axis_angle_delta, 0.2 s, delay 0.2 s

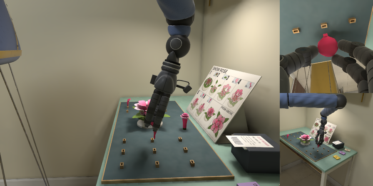R 655 -353 927, -31 3 -95, -45 -88 12, 29, tips 0 -26 176, 15 30 178, -15 21 176. Base. Camera 435 -926 1174, 28 93 -23, 96 -29 -2

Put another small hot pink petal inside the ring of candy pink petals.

position: 0.4 1.9 7.3; rotation: -0.02 0.19 0.98 4.3; gripper: 1.4; thumb: 0.0 0.6 -0.2; index: 0.0 -0.9 -0.2; middle: 0.0 0.0 0.0
base: 0.0 0.0 0.0
